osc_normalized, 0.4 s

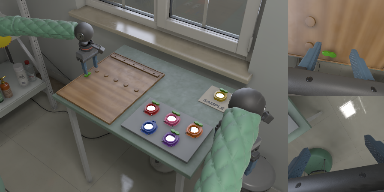R 774 -524 270, 0 0 -100, 0 -100 0, 110. L 730 342 86, 0 0 -100, -96 -28 0, 58. Camera 274 -820 995, 41 62 -67, 82 -57 -2

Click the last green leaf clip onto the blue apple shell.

[-0.001, 0.003, 0.001, 0.000, 0.000, 0.000, -1.00, -0.016, 0.259, -0.122, 0.002, 0.013, -0.074, -0.06]
